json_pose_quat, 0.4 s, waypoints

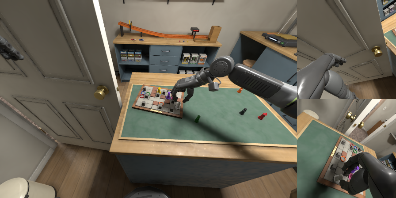R 485 -225 945, 0 0 -100, 49 87 0, 23, tips 15 28 124, 24 66 126, 6 66 125, -10 42 60, -21 39 55. L 427 323 1190, 0 0 -100, -100 0 0, 96, tips 15 12 123, 21 -106 124, 4 -106 125, -13 -107 122, -28 -104 102. Base. Camera 121 -11 1330, 71 -10 -70, -13 -99 1
{"right": {"position": [0.485, -0.225, 0.945], "rotation": [0.000, 0.254, 0.967, 0.000], "gripper": 0.023, "thumb": [0.015, 0.028, 0.124], "index": [0.024, 0.066, 0.126], "middle": [0.006, 0.066, 0.125], "ring": [-0.010, 0.042, 0.060], "little": [-0.021, 0.039, 0.055]}, "left": {"position": [0.427, 0.323, 1.190], "rotation": [0.000, -0.707, 0.707, -0.001], "gripper": 0.096, "thumb": [0.015, 0.012, 0.123], "index": [0.021, -0.106, 0.124], "middle": [0.004, -0.106, 0.125], "ring": [-0.013, -0.107, 0.122], "little": [-0.028, -0.104, 0.102]}, "base": [0.000, 0.000, 0.000]}

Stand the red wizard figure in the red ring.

{"right": {"position": [0.451, -0.350, 0.960], "rotation": [0.001, 0.407, 0.914, 0.001], "gripper": 0.024, "index": [0.024, 0.067, 0.126], "middle": [0.007, 0.067, 0.125], "ring": [-0.010, 0.041, 0.065], "little": [-0.021, 0.039, 0.058]}}
